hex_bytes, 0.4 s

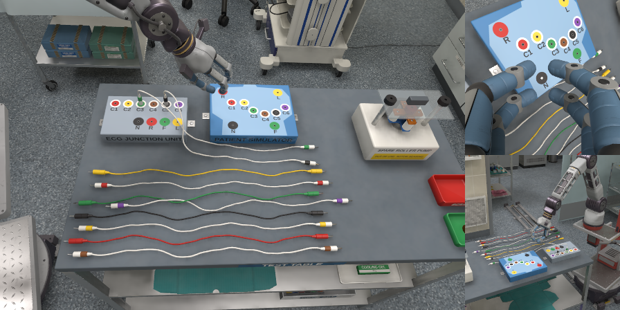R 10 596 607, 51 84 17, 81 -42 -41, 12, tips 18 -14 147, 18 14 147, -18 15 147, -18 -15 146. Base. Camera 767, 6 84 55, 100 -8 0

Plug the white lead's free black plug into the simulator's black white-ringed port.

779A8992A6B391CB20E6D800800800800800800800800800800800800800800800
